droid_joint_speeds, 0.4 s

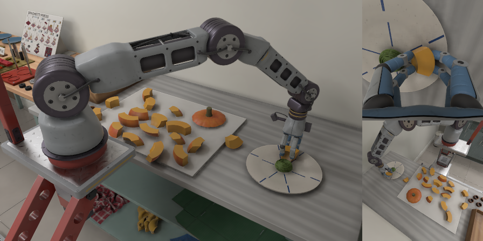R joints 37 77 52 -2 53 -38, 773 -442 36, -4 0 -100, 100 4 -4, 34, tips 18 -25 146, 18 24 146, -18 24 146, -18 -24 146. Torso joints 552. Base. Camera -193 -627 751, 69 49 -54, 57 -82 -2

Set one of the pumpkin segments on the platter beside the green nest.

[0.00, 0.00, -0.01, 0.00, 0.00, 0.00, 0.65, 0.000, -0.043, 0.008, 0.000, 0.051, 0.008, 0.000, 0.047, 0.008, 0.000, -0.056, 0.011, 0.000, 0.000, 0.000, 0.000]
